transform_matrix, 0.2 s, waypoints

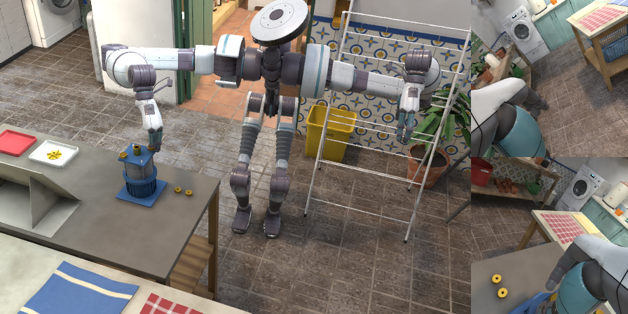R 664 -356 210, 0 0 -100, 91 41 0, 9, tips 21 37 154, 23 78 155, 9 55 93. L 415 527 259, 0 0 -100, -100 0 0, 119, tips 21 14 152, 30 -130 154, 6 -130 154. Base. Camera 1956 128 1253, -77 -11 -63, -17 98 4
right matrix: -0.413 0.911 0.001 0.664 0.911 0.413 -0.004 -0.356 -0.004 -0.001 -1.000 0.210; gripper: 0.009; thumb: 0.021 0.037 0.154; index: 0.023 0.078 0.155; middle: 0.009 0.055 0.093
left matrix: 0.000 -1.000 0.001 0.415 -1.000 0.000 0.000 0.527 0.000 -0.001 -1.000 0.259; gripper: 0.119; thumb: 0.021 0.014 0.152; index: 0.030 -0.130 0.154; middle: 0.006 -0.130 0.154
base: 0.000 0.000 0.000

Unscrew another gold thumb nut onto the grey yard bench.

right matrix: -0.466 0.885 0.001 0.677 0.885 0.466 0.003 -0.373 0.002 0.002 -1.000 0.209
left matrix: 0.000 -1.000 0.001 0.416 -1.000 0.000 0.000 0.527 0.000 -0.001 -1.000 0.258
base: 0.000 0.000 0.001
